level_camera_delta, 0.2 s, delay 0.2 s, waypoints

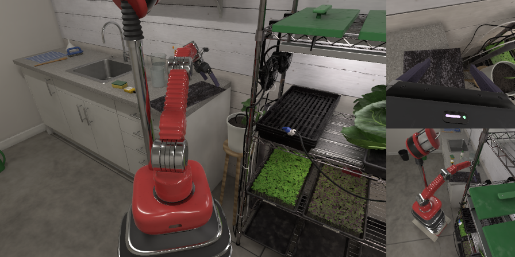R 98 629 1557, 45 85 27, 51 1 -86, 128. Camera 702, -2 54 84, 100 3 0

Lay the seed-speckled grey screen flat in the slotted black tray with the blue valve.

R470519522506511487500
